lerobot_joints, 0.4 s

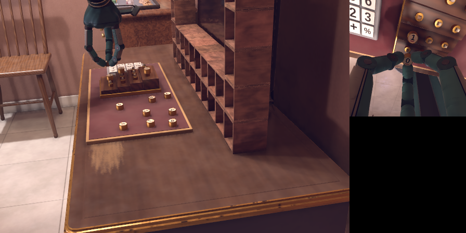R joints 40 -2 95 37 -76 112, 362 -155 842, 0 0 -100, -91 -42 0, 12, tips 0 -15 152, 13 7 152, -11 6 152. Torso joints 804. Base. Camera -482 -825 1143, 80 45 -41, 47 -88 -5
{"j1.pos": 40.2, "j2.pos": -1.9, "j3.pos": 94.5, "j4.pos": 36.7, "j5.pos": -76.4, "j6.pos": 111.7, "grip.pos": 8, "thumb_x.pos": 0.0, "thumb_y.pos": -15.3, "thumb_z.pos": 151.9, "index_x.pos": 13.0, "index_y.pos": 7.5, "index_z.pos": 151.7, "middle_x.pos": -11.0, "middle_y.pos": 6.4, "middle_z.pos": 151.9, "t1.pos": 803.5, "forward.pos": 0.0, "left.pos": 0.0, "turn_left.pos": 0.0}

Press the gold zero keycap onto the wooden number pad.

{"j1.pos": 39.7, "j2.pos": -2.5, "j3.pos": 95.1, "j4.pos": 36.2, "j5.pos": -73.9, "j6.pos": 114.4, "grip.pos": 0, "thumb_x.pos": 0.0, "thumb_y.pos": -3.6, "thumb_z.pos": 145.9, "index_x.pos": -1.0, "index_y.pos": -2.5, "index_z.pos": 142.7, "middle_x.pos": 3.0, "middle_y.pos": -2.6, "middle_z.pos": 143.9, "t1.pos": 803.5, "forward.pos": -0.2, "left.pos": 0.0, "turn_left.pos": 0.0}
